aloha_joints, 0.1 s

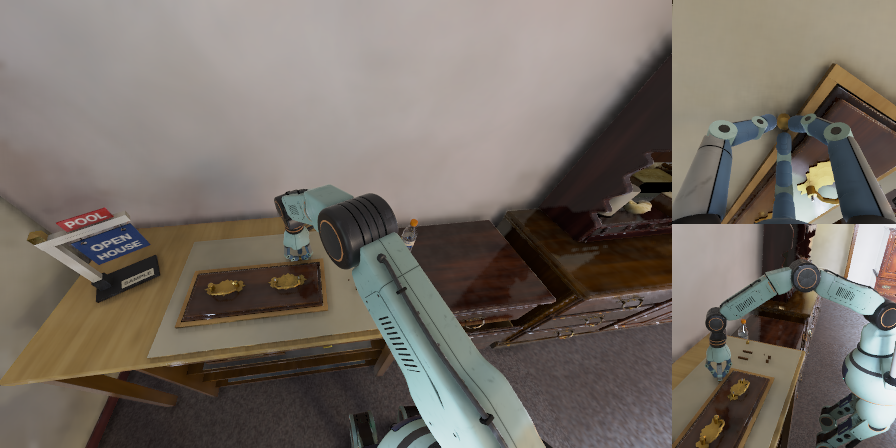R joints -26 56 62 -4 55 -153, 562 285 36, -1 0 -100, -100 -1 1, 15, tips 0 -18 145, 12 7 145, -12 7 145. Torso joints 273. Base. Camera 53 202 724, 69 -7 -72, -10 -99 0
[-0.449, 0.971, 1.087, -0.066, 0.964, -2.668, 0.10, 0.000, -0.018, 0.145, 0.012, 0.007, 0.145, -0.012, 0.007, 0.145, 0.273, 0.000, 0.000, 0.000]

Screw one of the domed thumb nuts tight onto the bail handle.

[-0.448, 0.976, 1.087, -0.066, 0.958, -2.668, 0.14, 0.000, -0.018, 0.146, 0.016, 0.010, 0.147, -0.016, 0.009, 0.147, 0.273, 0.000, 0.000, 0.000]
